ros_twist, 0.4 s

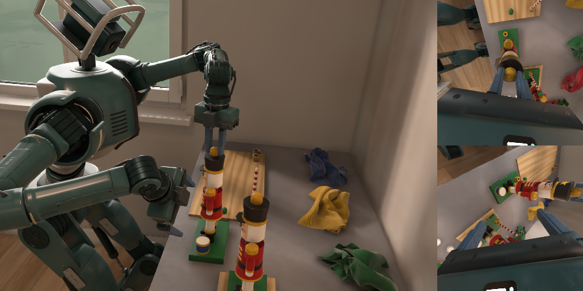R 356 -284 979, 26 63 -73, 10 73 67, 110. L 403 -85 1045, 1 -1 -100, 94 -35 1, 25. Base. Camera 500 -1062 1501, -8 91 -41, 99 11 5

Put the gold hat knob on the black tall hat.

right_twist: {linear: {x: 0.000, y: 0.000, z: 0.000}, angular: {x: 0.00, y: 0.00, z: 0.00}}
right_gripper: {position: 0.110}
left_twist: {linear: {x: 0.000, y: 0.000, z: 0.000}, angular: {x: 0.01, y: -0.02, z: -1.91}}
left_gripper: {position: 0.017}
cmd_vel: {linear: {x: 0.000, y: 0.000}, angular: {z: 0.000}}
